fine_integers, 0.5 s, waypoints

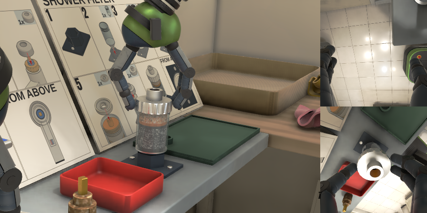R 546 91 975, -6 -5 -100, -73 -67 8, 58, tips 0 -37 145, 12 37 146, -12 37 146. L 426 582 976, 14 10 -99, -15 -98 -12, 126, tips 0 75 145, 12 -74 147, -12 -74 147. Base. Camera 105 791 1179, 50 -83 -25, -84 -53 5
54645,9114,97531,28103,-12354,-453,5750,0,-3737,14470,1152,3728,14628,-1151,3717,14630,42569,58170,97647,-30162,2395,-1989,12610,0,7519,14543,1152,-7410,14652,-1152,-7410,14652,0,0,0

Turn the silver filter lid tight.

54493,9081,97464,30435,-3156,-89,5800,0,-3745,14467,1152,3771,14631,-1151,3761,14633,42559,58165,97649,-30160,2394,-1980,12610,0,7519,14542,1151,-7410,14652,-1152,-7410,14652,-4,2,0
